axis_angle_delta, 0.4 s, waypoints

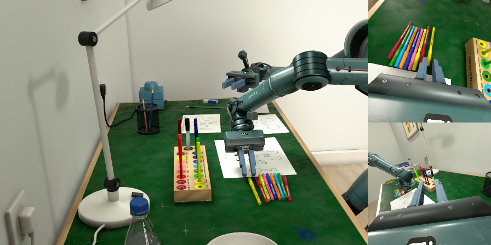R 539 -164 178, 54 84 0, 84 -54 -1, 26. L 509 209 27, -7 76 -65, 100 9 0, 14. Base. Camera 624 1404 594, 5 -94 -33, -100 -3 -4

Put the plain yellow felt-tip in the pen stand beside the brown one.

right position: 0.0 0.0 0.0; rotation: -0.87 0.49 -0.09 0.1
left position: -0.1 1.1 -0.8
